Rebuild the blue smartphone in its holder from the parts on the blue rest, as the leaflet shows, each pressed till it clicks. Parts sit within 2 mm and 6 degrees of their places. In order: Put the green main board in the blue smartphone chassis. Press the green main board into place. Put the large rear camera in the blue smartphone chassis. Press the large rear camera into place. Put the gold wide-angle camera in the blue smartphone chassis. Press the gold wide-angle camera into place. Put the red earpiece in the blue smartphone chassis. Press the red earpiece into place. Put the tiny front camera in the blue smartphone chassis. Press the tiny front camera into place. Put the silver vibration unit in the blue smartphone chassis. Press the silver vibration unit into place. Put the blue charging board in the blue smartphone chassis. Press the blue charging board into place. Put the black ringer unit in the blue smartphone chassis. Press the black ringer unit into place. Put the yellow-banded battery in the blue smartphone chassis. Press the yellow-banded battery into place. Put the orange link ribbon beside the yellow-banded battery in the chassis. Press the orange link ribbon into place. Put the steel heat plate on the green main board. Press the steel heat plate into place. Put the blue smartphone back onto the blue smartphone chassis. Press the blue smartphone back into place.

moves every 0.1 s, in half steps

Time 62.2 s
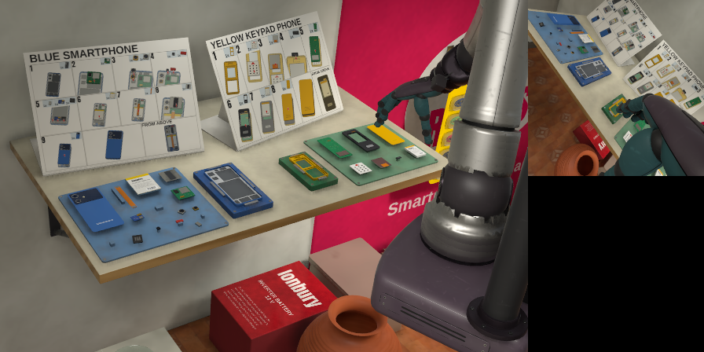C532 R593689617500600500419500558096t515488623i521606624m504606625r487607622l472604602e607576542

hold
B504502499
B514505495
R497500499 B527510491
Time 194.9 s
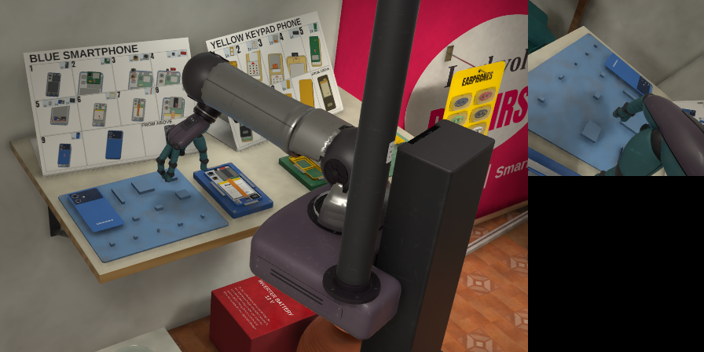C532 R472742647500600499415500448085t515497625i523596627m506597625r490540566l479539560e489652588

R385498434t500501500i501504498m500499500r500501500l501500500e453492437
R383500435t500499500r500500501e458494439
R383500435i501504498m500501500l500500501e462500444
R383498435501500502500i500504498e465498443
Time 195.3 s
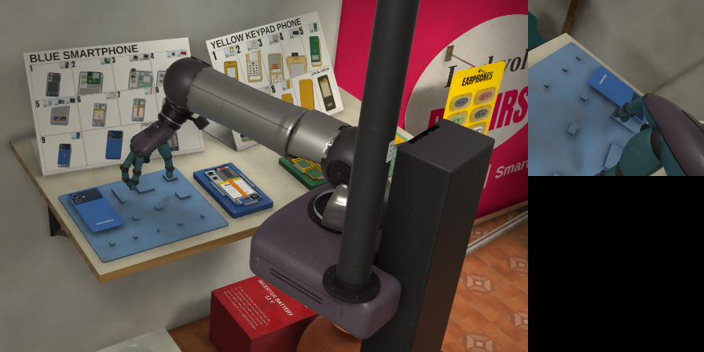C532 R453742637500600499415500448083t515497625i523595627m506596625r490540566l479539560e481651578

R383498435i500504498e469502446
R383498435t500499500i500506498e473504452
R387500438t500504501m500498500r500501499l501500499e477510457
R402510445t500507501i500505499m500496500r500500497l501500497
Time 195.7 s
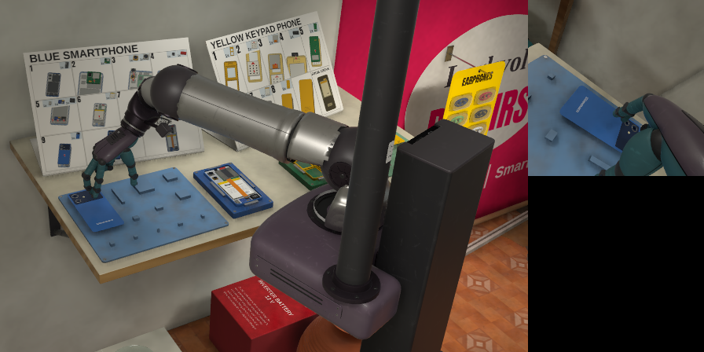C532 R433742627500600499415500448083t515498625i523596627m506595625r490540566l479539559e476651570

R423520454
R453526471m500498500r500500497
R475526484t500503500i500501500r500500497l500500498
R492518495501502502500t500494499i501500499m500504500r500500503l500500503
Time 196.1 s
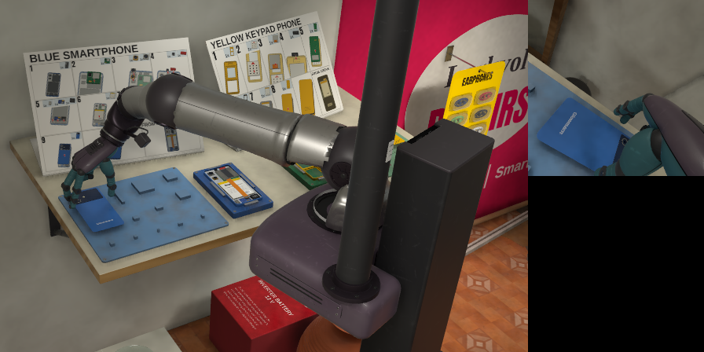C532 R424746622500600499415500448077t515504626i523599626m506593625r490540562l479539556e474654567

hold
Ri500499499
Rt500499500i500502500m500500499l500500501
Rt500505501i500499501m500497500r500501499l500500499
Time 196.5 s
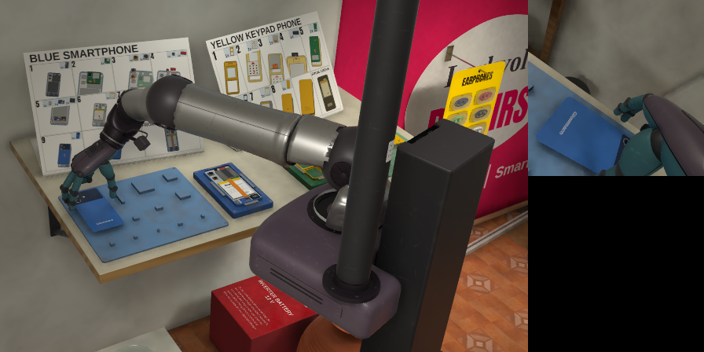C532 R424747622500600499414499448085t515498625i524600626m506596625r490540566l479539560e474655567

Rt500507501i500498501m500496500r500500497l500500497
Rl501500497
Rm500499500r500500497
R505498502t500494499i500501499m500504500r500500502l500500502
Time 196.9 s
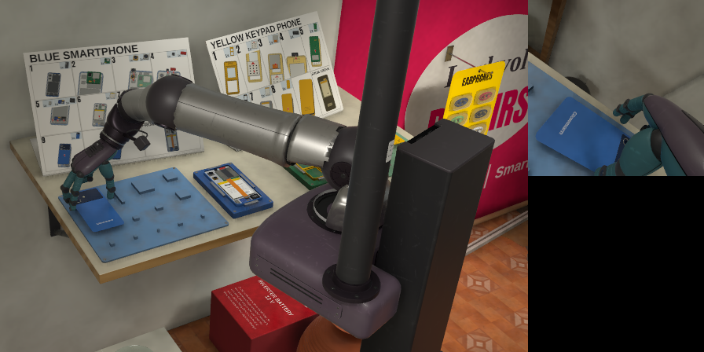C532 R424747622500600499414499448076t515504626i524597626m506592625r490540563l479539557e474655567

Rr500500502l500500502
Ri500501499
Ri500499499r500500501l500500501
Ri500498500
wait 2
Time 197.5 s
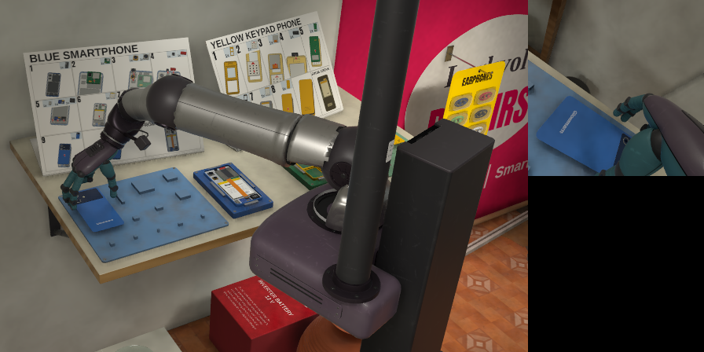C532 R424747622499600499414499448084t515498625i524596625m506596625r490540566l479539559e474655567

R502508499
R503516501
R504522500497500499500
R504522500
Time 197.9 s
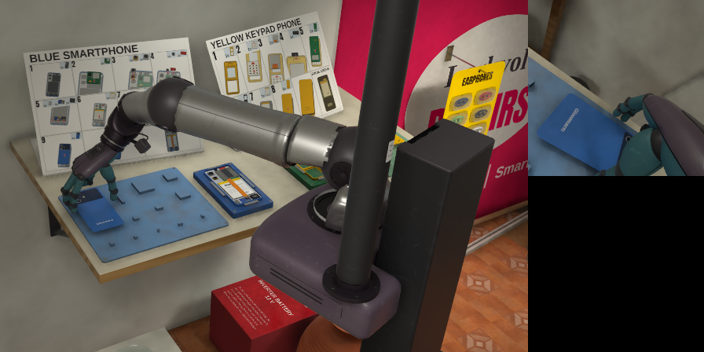C532 R424750623500600499414499448084t515498625i524596626m506596625r490540566l479539559e475657568

R504518499
R502514499
hold
hold
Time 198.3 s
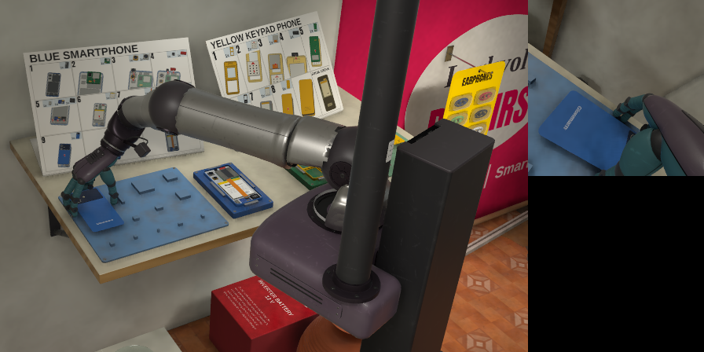C532 R424752622500600498414499448084t515498625i524596626m506596625r490540566l479539559e475659569

hold
Rt500508500i500496500m500495500
hold
Rt500503500i500496500m500495500
Rt500503500i500496500m500495500
Rt500499500i500495500m500495500
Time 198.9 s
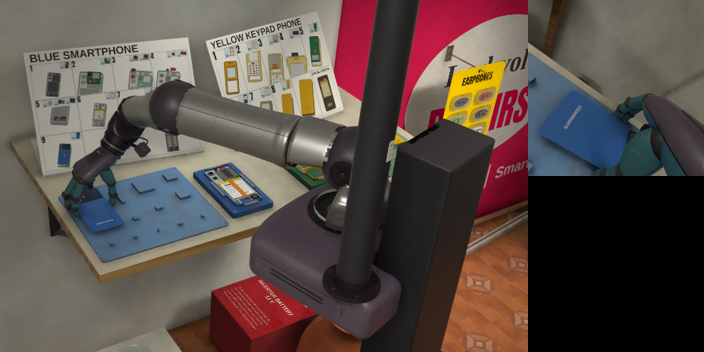C532 R424752622500600498414499448075t515502625i524592625m506592625r490540566l479539559e475659569

Ri500499500m500499500
Rt500504500m500499500r500501499l500500499
Rr500500498l500500498
R504496499t500506500i500499500r500500497l501500497
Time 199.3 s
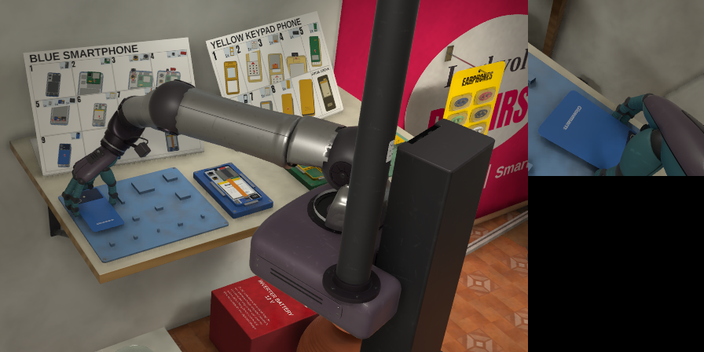C532 R424752622500600498414499448074t515502624i524591625m506591625r490540564l478539558e475659569

R504488499i500498500m500498500r500500497
R504476500e497492493
R504460500i500497500m500497500r499501498l500501498
R512446504
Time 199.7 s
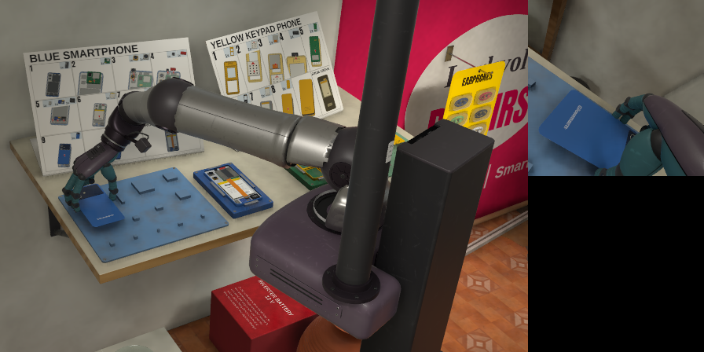C532 R425748623500600498414499448073t515503624i524591625m506591625r490541561l479540555e475657568

R526432507503498501500
R555436520
R590454534e508462510
R618478547e516476524
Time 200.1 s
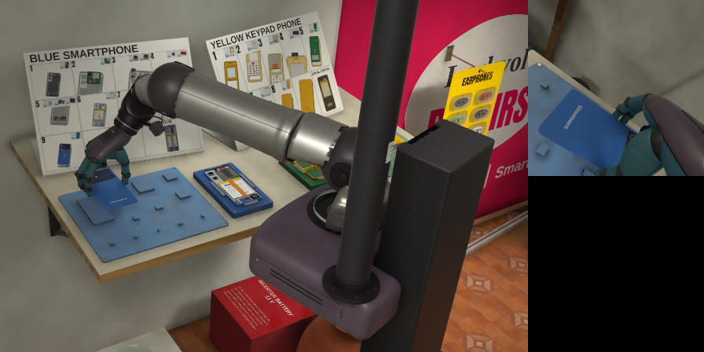C532 R434739626499600500415499448073t515503624i524591625m506591625r490541561l479540555e475649567

R634492554501500502500e520486537
R638496555503500501500e523492543
R640496554e526496546
R640496554
